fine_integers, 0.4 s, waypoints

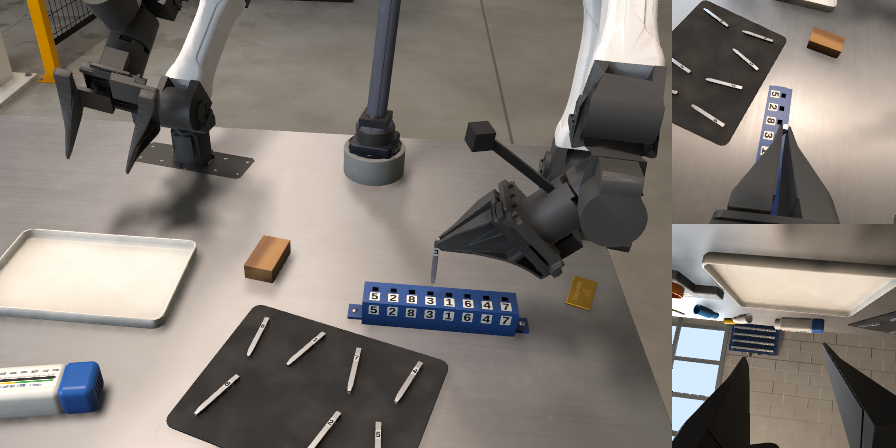R 285 -305 125, 82 7 -57, -26 93 -27, 75. L 315 164 116, 13 -69 -72, -98 -17 -1, 5. Camera 925 223 561, -78 -24 -58, -30 95 1
28515,-30510,12488,-4530,21328,-1455,7500,31508,16385,11635,19417,-16340,7991,475

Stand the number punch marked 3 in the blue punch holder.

28513,-30517,12484,-4527,21330,-1456,7500,31482,16362,10696,19498,-16276,8032,0
